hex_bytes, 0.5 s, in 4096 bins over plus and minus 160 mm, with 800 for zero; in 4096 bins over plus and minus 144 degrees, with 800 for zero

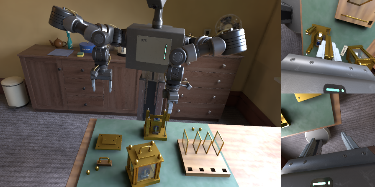R -183 526 934, 0 100 0, -100 0 0, 80. L 186 548 800, 1 100 0, 1 0 -100, 18. Base. Camera 765, 3 50 87, 100 -7 0

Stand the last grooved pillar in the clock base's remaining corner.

80080080080080080044C7FF7F4B34800800800FFF800800800
